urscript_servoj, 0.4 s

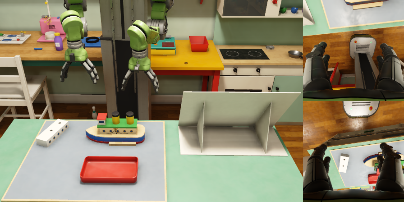R joints -18 -46 92 72 106 164 34, 376 -102 973, 0 0 -100, 0 100 0, 126, tips 18 -74 147, 18 74 147, -18 74 147, -18 -74 147. L joints -6 -57 88 81 120 148 -144, 352 167 937, 0 0 -100, 0 -100 0, 126, tips 18 74 147, 18 -74 147, -18 -74 147, -18 74 147. Torso joints 735. Base. Camera 1508 387 1585, -84 -12 -52, -14 99 0
servoj([-0.3169, -0.8068, 1.6060, 1.2602, 1.8474, 2.8598, 0.5936]) # right
rq_move(0) # right
set_thumb([0.018, -0.074, 0.147]) # right
set_index([0.018, 0.074, 0.147]) # right
set_middle([-0.018, 0.074, 0.147]) # right
set_ring([-0.018, -0.074, 0.147]) # right
servoj([-0.1084, -0.9965, 1.5441, 1.4163, 2.0985, 2.5762, -2.5058]) # left
rq_move(0) # left
set_thumb([0.018, 0.074, 0.147]) # left
set_index([0.018, -0.074, 0.147]) # left
set_middle([-0.018, -0.074, 0.147]) # left
set_ring([-0.018, 0.074, 0.147]) # left
set_torso([0.735])
set_base([0.000, 0.000, 0.0000])

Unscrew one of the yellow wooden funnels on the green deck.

servoj([-0.3135, -0.8340, 1.6117, 1.2863, 1.8478, 2.8600, 0.5903]) # right
servoj([-0.1203, -1.0164, 1.5451, 1.4398, 2.0938, 2.5790, -2.4973]) # left
set_base([0.074, 0.054, 0.1052])
